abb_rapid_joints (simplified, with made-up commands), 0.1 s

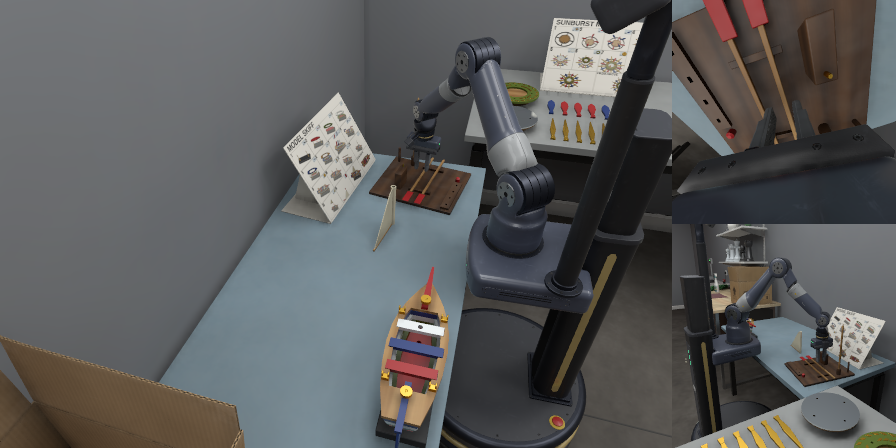R joints 53 52 81 0 48 50, 361 -395 812, 0 0 -100, 98 -21 0, 26. Torso joints 478. Base. Camera 234 1110 1788, 23 -74 -64, -97 -26 -4
MoveAbsJ [52.6,51.6,80.6,-0.3,47.8,49.7], v10, fine, tool0;
g_MoveTo 26.3;
Set_torso [478.3];
Set_base [0.0,0.0,0.0];

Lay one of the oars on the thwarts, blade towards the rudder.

MoveAbsJ [52.9,52.9,80.2,0.4,47.1,49.5], v60, fine, tool0;
